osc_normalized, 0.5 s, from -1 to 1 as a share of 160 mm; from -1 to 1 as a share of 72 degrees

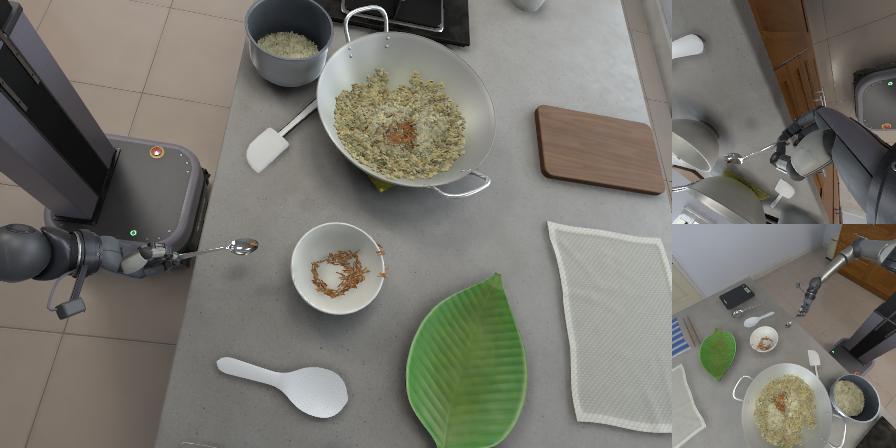R 389 -375 49, 93 36 -4, -4 -1 -100, 0, tips 14 33 91, 16 43 92, 6 37 53, -8 37 47. Camera 548 -543 682, 11 37 -92, 98 9 15

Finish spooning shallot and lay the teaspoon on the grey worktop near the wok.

[0.006, -0.008, -0.200, -0.001, -0.003, -0.001, 1.00, 0.000, 0.000, 0.000, 0.000, 0.000, 0.000, 0.000, 0.000, 0.000, 0.000, 0.000, 0.000]
